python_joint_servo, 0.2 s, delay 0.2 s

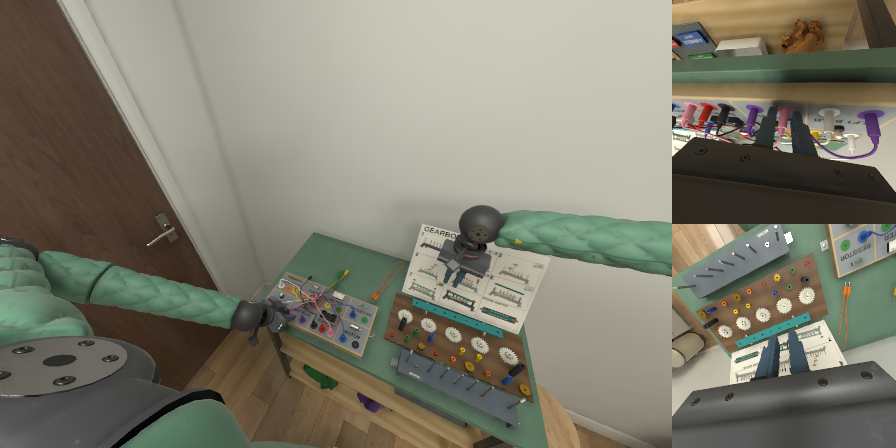R joints 95 45 -107 122 -95 76 -89, 632 -132 296, 0 0 -100, 23 97 0, 14. L joints 41 78 -95 129 -1 -37 73, 485 349 45, 57 -25 -78, 40 92 0, 21. Torso joints 896. Camera 143 34 826, 73 28 -63, 36 -93 0
right.servo_j([1.650, 0.783, -1.868, 2.131, -1.664, 1.334, -1.554])
right.gripper.move(0.014)
left.servo_j([0.708, 1.365, -1.653, 2.260, -0.018, -0.646, 1.268])
left.gripper.move(0.021)
torso.move(0.896)

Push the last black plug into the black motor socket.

right.servo_j([1.651, 0.785, -1.868, 2.133, -1.665, 1.333, -1.553])
left.servo_j([0.712, 1.365, -1.655, 2.262, -0.006, -0.649, 1.259])
left.gripper.move(0.016)
